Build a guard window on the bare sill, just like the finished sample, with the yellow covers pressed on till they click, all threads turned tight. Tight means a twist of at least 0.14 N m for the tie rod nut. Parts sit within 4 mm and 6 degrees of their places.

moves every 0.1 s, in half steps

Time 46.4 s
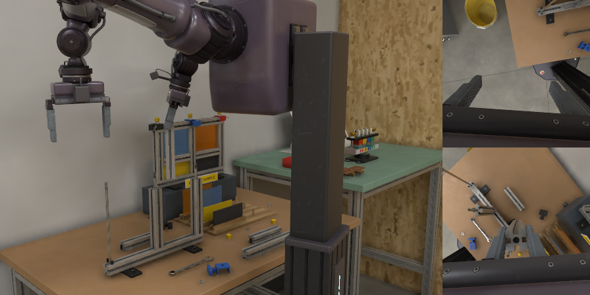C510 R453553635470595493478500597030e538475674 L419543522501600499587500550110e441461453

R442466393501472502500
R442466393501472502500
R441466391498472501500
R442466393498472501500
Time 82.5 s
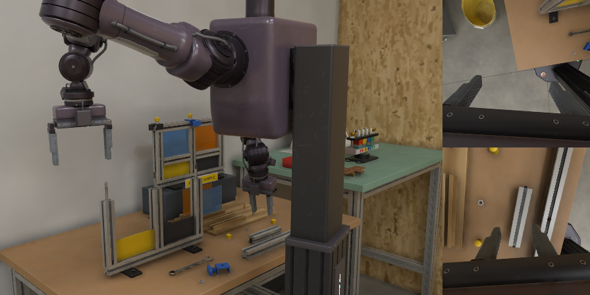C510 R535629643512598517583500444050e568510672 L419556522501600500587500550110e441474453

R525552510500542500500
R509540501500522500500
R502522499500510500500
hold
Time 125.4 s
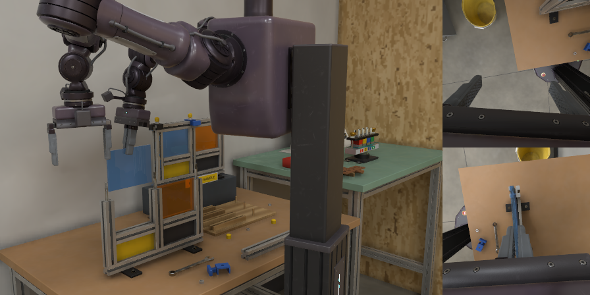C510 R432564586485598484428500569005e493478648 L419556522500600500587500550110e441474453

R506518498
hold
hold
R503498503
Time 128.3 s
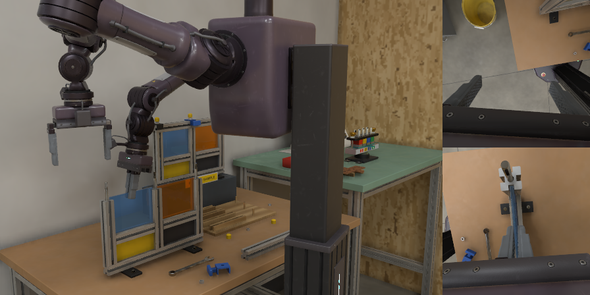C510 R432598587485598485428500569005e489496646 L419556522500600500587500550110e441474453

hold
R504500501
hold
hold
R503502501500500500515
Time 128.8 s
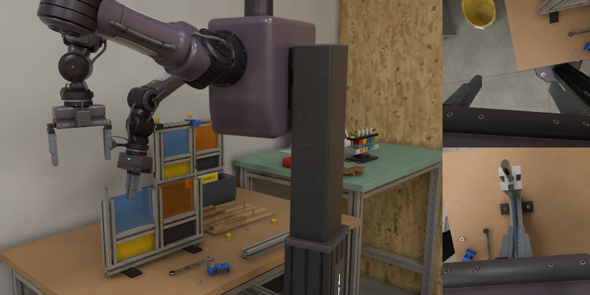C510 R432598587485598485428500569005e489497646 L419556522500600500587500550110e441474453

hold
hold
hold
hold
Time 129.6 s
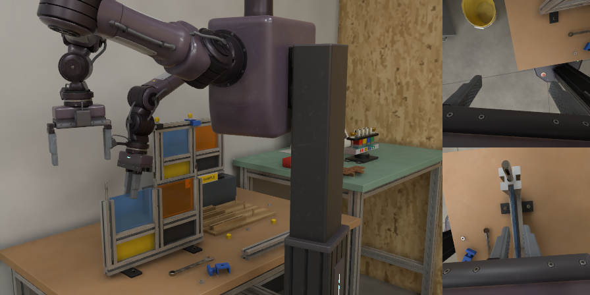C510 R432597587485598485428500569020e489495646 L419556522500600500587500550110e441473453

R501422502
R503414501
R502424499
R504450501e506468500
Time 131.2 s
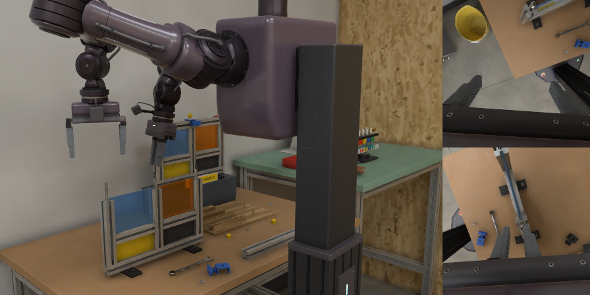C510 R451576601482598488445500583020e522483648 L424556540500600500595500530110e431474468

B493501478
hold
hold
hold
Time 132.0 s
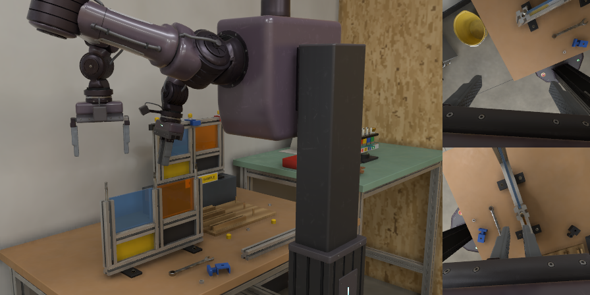C510 R457577604482598490447500585020e529484648 L425556543500600500596500527110e429474471

R580544523501496497500
R600554531502494495500
R610558531504494494500
R610558530504494494500
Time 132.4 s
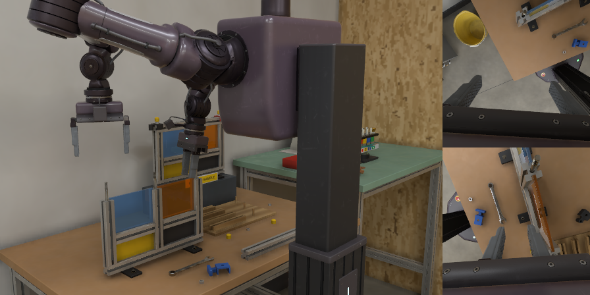C510 R477589610486599491444500583043e541488655 L425556543500600500596500527110e429474471

R609558528502494495500
R610560530502494495500e567516521
R609558532504494494500e574526519
R609558532504492494500e586546517
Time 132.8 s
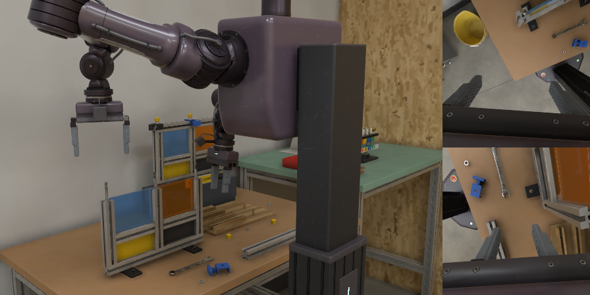C510 R500602617490599493440500580050e557493661 L425556543500600500596500527110e429474471

R610560531504492494500e603558511
R610558531504494494500e610556500
R610558530504494494500e613548490
R608560530505494496500e607536480
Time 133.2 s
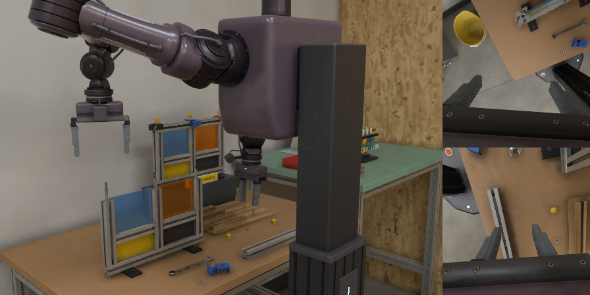C510 R524615624495600495436500577050e581505661 L425556543500600500596500527110e429474471

R609558532505494496500e600526470
R606558531504494494500e587516470
R587562525505494496500e557518474
R563564518503494497500
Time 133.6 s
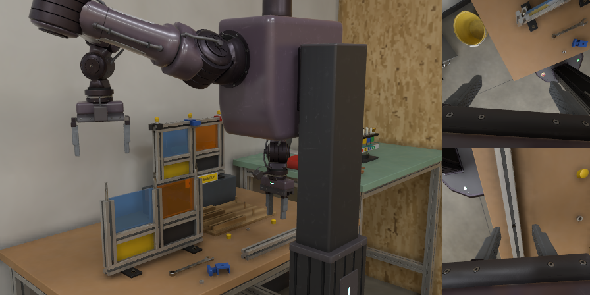C510 R547629631499600499432500574050e600510654 L426556543500600500596500527110e429474471

R536556511503496497500
R512544504502498499500
R501524497
hold
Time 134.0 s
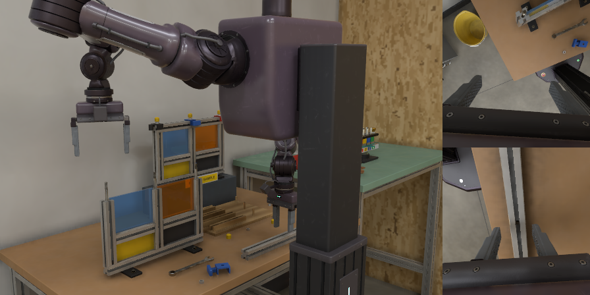C510 R551639633500600500431500572050e599514654 L425556544500600499596500527110e429474472

R501498497
hold
hold
hold
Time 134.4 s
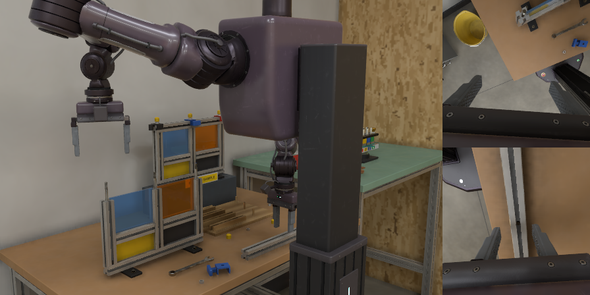C510 R551639632500600500431500572050e599514654 L425556543500600500596500527110e429474471

hold
R497500497
hold
hold
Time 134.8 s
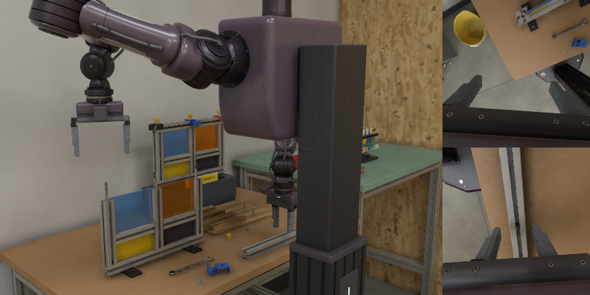C510 R551639632500600500431500572050e598514655 L425556543500600500596500527110e429474472

R502498499
hold
R500508500
R501530502500498500500
R501546502
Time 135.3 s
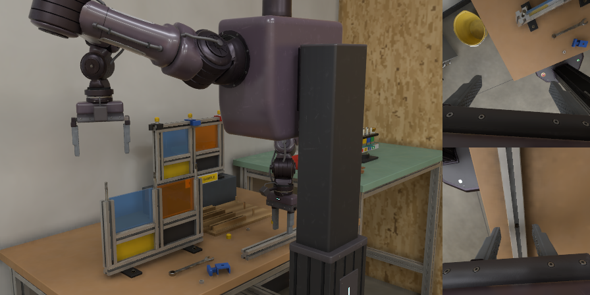C510 R550642633500600500430500572050e596515655 L425556543500600500596500527110e429474471

R500546500500498500500
R500536500
hold
hold
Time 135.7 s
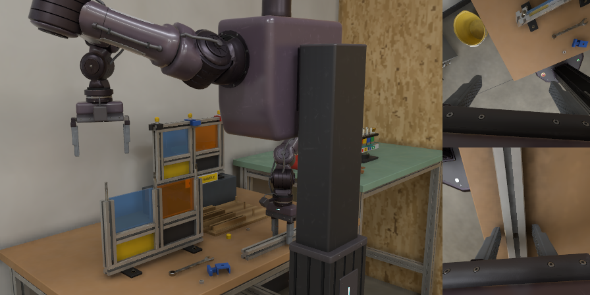C510 R550650633500600500430500571050e592520655 L425556544500600500596500527110e429474471

R502498499
R502500499500500500460
R500500500500500500460
R500500500500500500460
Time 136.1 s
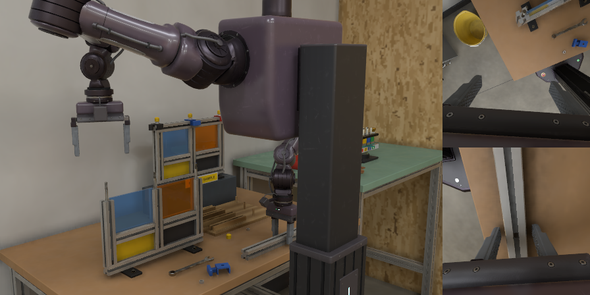C510 R550650633500600500430500571046e592520655 L425556543500600500596500527110e429474471

hold
R501498497500500500461
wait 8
R501498497
hold
hold
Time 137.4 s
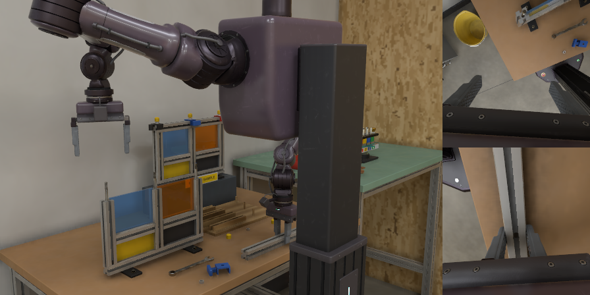C510 R550650633500600500430500571030e592520655 L425556543500600500596500527110e429474471

R501476497
R494452496
R467432490
R440420479
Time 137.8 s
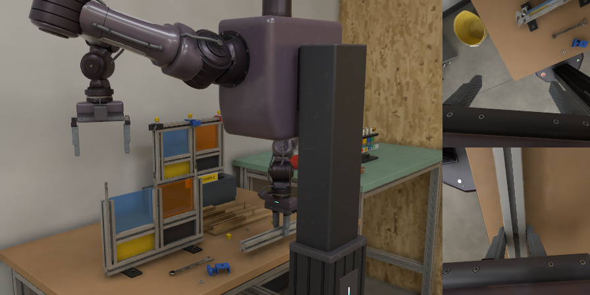C510 R548641632500600500430500571030e595516655 L426556544500600499596500527110e429474471

R415420470
R402428466
R399430465500498500500e409498519
R399430465e403496515
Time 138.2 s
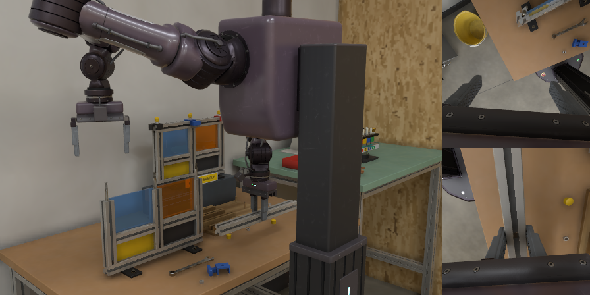C510 R527625625500600500430500571030e581515659 L425556544500600499596500527110e429474472

R400430467e401492509
R403432464e401490503
R402432466501498502500e401486494
R400430467e397470489
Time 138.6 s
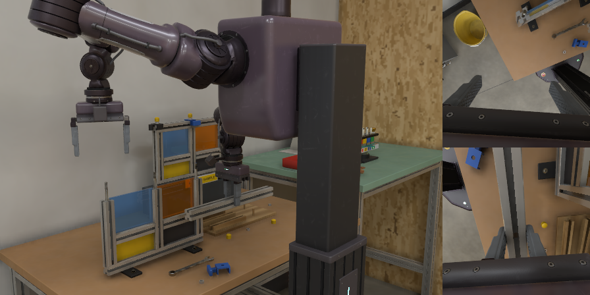C510 R505610618500600500429500571030e559513659 L425556543500600500596500527110e429474471

R400430467498498501500e390446481
R402430466e396434475
R402430466e401426465
R404430468501498502500e413432458
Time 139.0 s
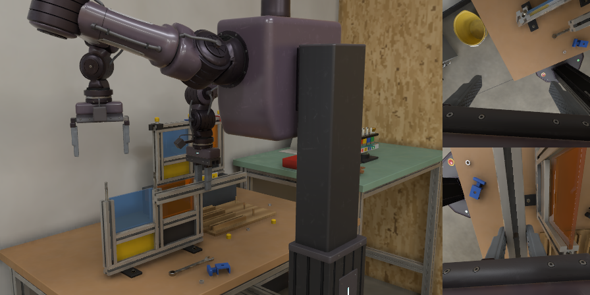C510 R482596610500600500429501570030e536500653 L425556543500600499596500527110e429474471

R407432469e421434449
R411434470e429428442
R424444476e446444449
R440454481499498503500e460472459
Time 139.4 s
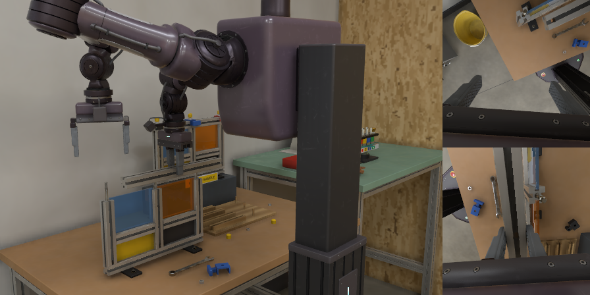C510 R463582603500600500428500570030e520486642 L425556543500600500596500527110e429474471

R457466485e473488471
R473476490e479492476
R488484496
hold
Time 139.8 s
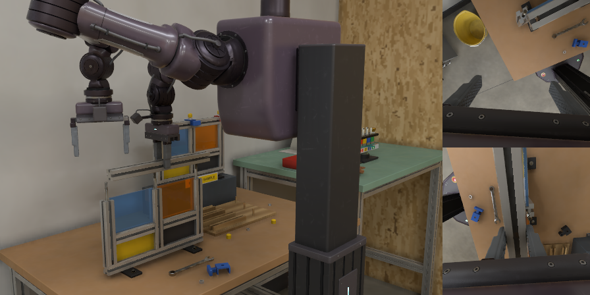C510 R455577601500600499428500569030e516483637 L425556543500600500596500527110e429474471

hold
hold
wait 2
R505498502
hold
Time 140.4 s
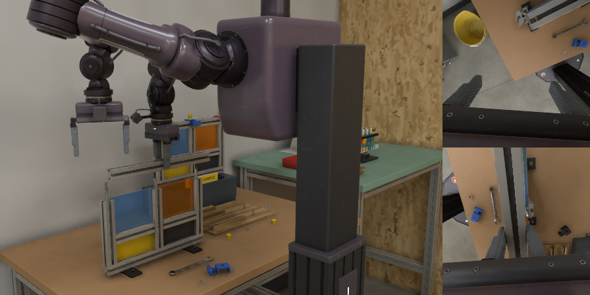C510 R455577601499600499428500569030e516483637 L425556543500600500596500527110e429474471

hold
hold
R489496504
R475496509
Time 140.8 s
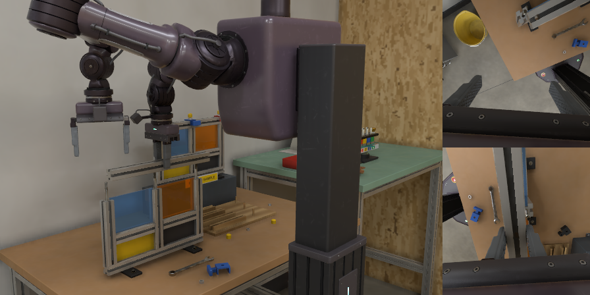C510 R454578602499600499428500569030e516483637 L425556543500600500596500527110e429474471

R475498507
R481500507
R491502503
R499504503
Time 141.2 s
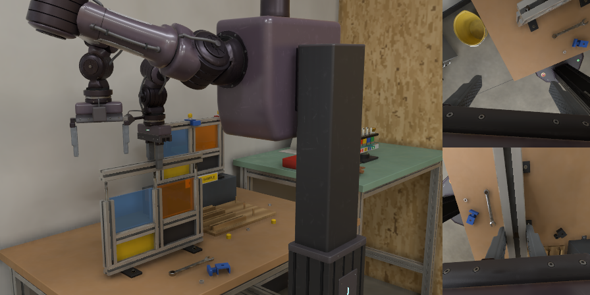C510 R449578603500600499428500569030e513484634 L425556543500600500596500527110e429474471

R503506501
R504508499
R504504499
hold
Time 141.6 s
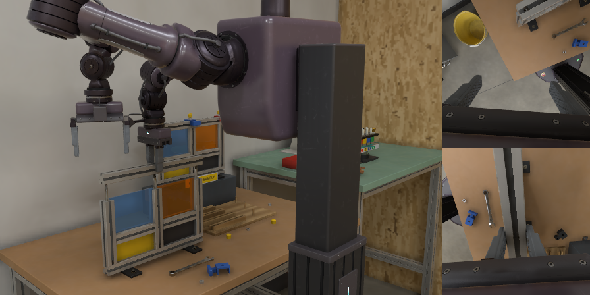C510 R449581603499600499428500569030e513486634 L425556543500600500596500527110e429474471

hold
hold
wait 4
R506500500499500504500
R508506499501500508500
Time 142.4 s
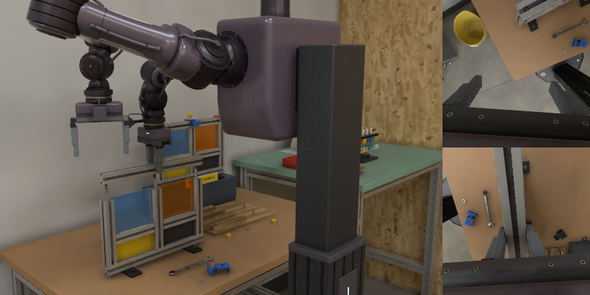C510 R449581603498600499428499569030e513486635 L425556543500600500596500527110e429474471

R508512499
R506514500
R508516499
R506514500499500498500
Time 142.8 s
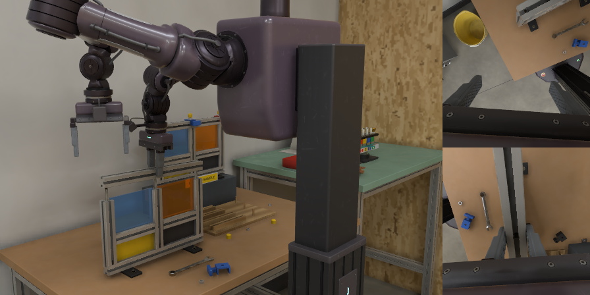C510 R449585603496600500428497569030e514488636 L425556543500600500596500527110e429474471

R506508498499500496500
R504500499500500494500
hold
hold
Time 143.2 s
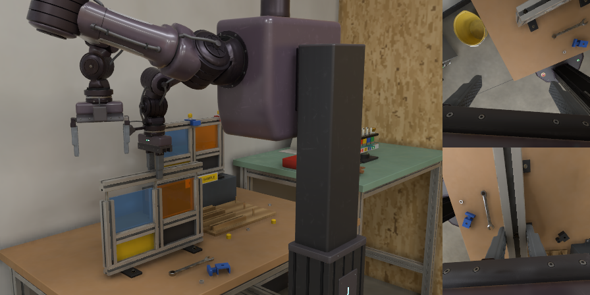C510 R449586603499600500428499569030e512489634 L425556543500600500596500527110e429474471

R502512499
R502526499
R504528501
R504520501
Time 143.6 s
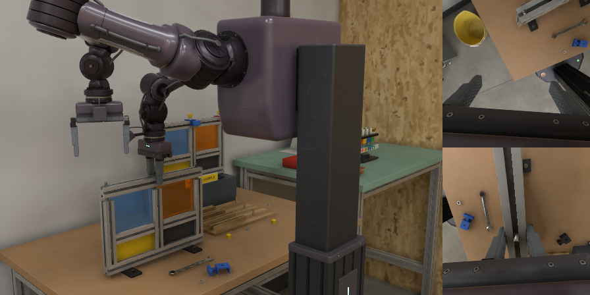C510 R449591603499600500428499569030e511491633 L425556543500600500596500527110e429474471

R504508501
hold
R504496499
R504496499498500501500
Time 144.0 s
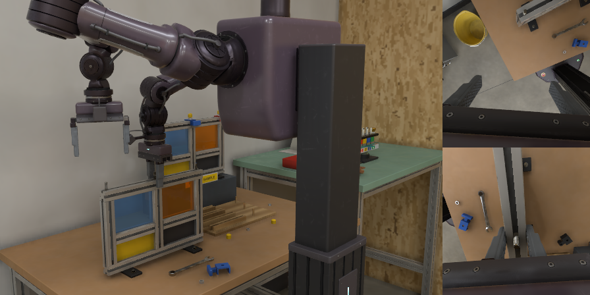C510 R449593603499600500428499569030e511492633 L425556543500600500596500527110e429474471

hold
R504498499500500500514
hold
hold
hold
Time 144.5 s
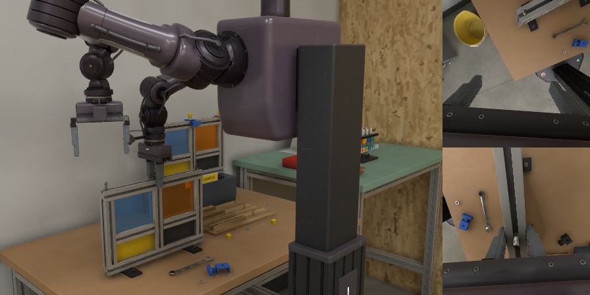C510 R449593603499600500428500569031e511492633 L425556543500600500596500527110e429474471

hold
hold
R503496501
R503480501
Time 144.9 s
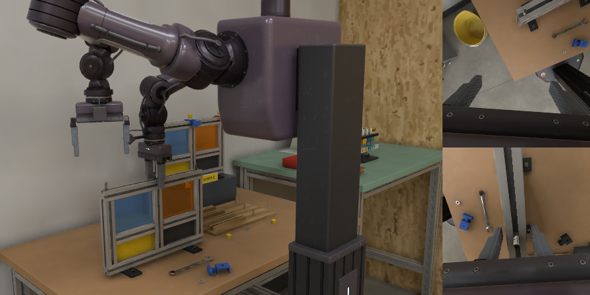C510 R449592603500600500428500569044e511492633 L425556543500600500596500527110e429474471

R502456499498502501538
R504426499500508500500
R513414495500520500500e515446506
R545448478500544500500e520462514
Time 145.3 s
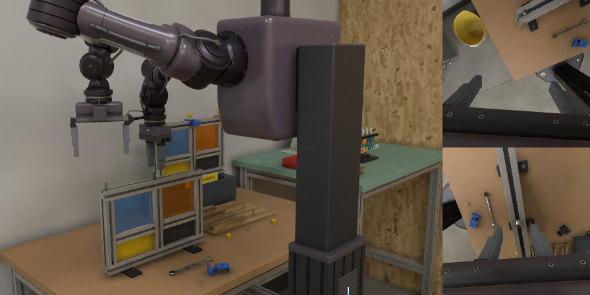C510 R450578603499600500434500575044e513484634 L425556543500600500596500527110e429474471

R575496461500566500500e522488522
R586540455499576498500e515516520
R583566458499578498500e509546520
R574582462499578498500e503568516
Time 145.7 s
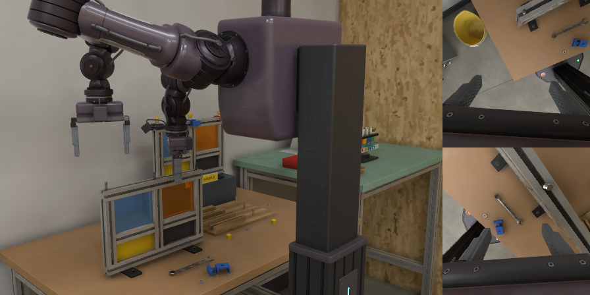C510 R467585594499600500482500598082e518487639 L425556543500600500596500527110e429474471

R566590464500578500500e501576510
R563592468502576499500
R565590467501576497500
R565590467500578500500
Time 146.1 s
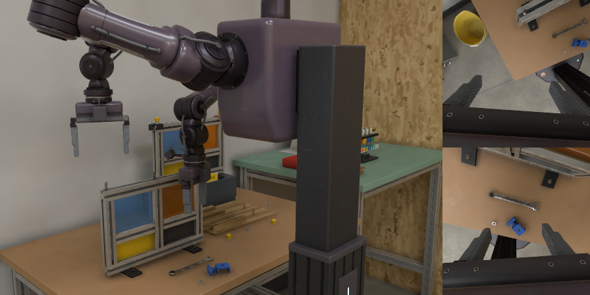C510 R480605586500600501540499591082e518504641 L425556543500600500596500527110e429475471

R563592468500578500500
R563592468500576500500e526596491
R561590468500576500500e532592489
R549584477500568500500
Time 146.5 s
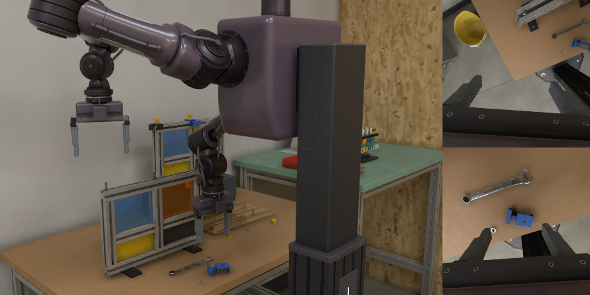C510 R495629579501600500588500547082e523524639 L425556543500600500596500527110e429474472

R531576485500556500500
R516558492501536502500
R508542497501518502500
R503520501
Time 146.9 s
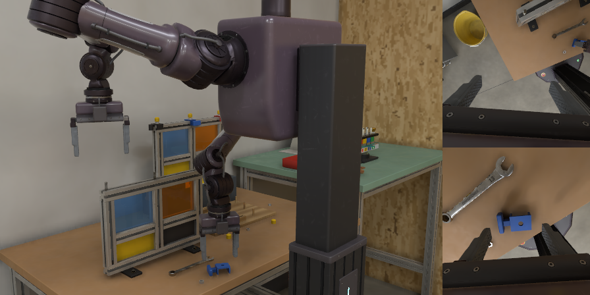C510 R498641577500600500597500525082e527535636 L425556543500600500596500527110e429474471

R502504499
hold
R502498499
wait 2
R500500500
hold
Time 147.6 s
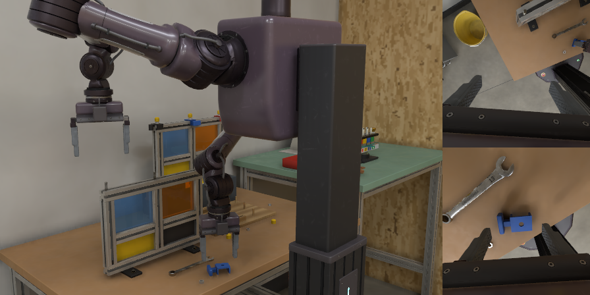C510 R498641577500600500597500525082e528535636 L425556543500600500596500527110e429474472

hold
hold
R500520500
R498540501
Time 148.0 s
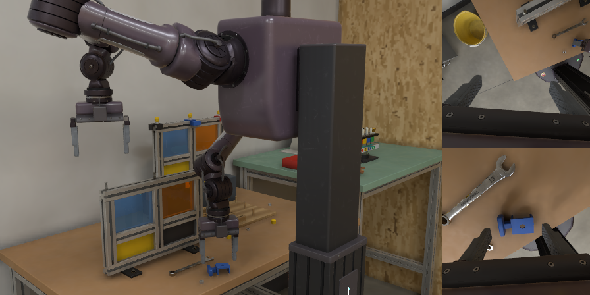C510 R497644577500600500597500525082e528536635 L425556543500600500596500527110e429474472

R500542500
R503534501
R503520501
hold
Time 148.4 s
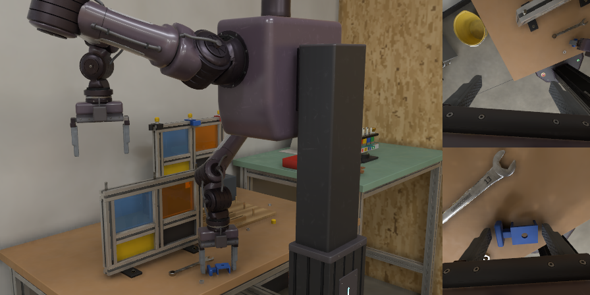C510 R497650577500600500597500525082e528540632 L425556543500600500596500527110e429474472

hold
R502498499500500500460
R502498499500500500460
R502500499500500500460
R502500499500500500460
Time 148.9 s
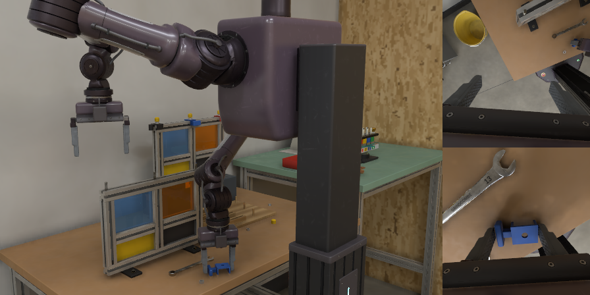C510 R497650577500600500597500525063e528540632 L425556543500600500596500527110e429474472

R502498499500500500460
R502498499500500500490
R503500501500500500490
R503500501500500500490
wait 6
R504500501
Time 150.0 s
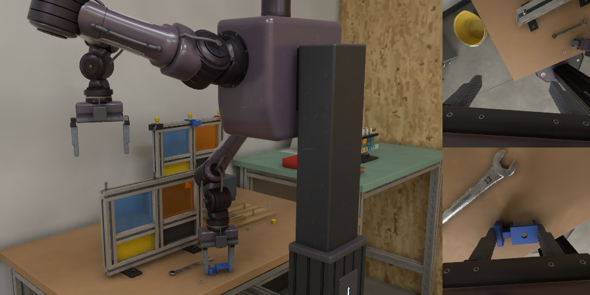C510 R497650577500600500597500525063e528540632 L425556543500600500596500527110e429474472

hold
hold
hold
R502484499500492500500
R502466499500482500500
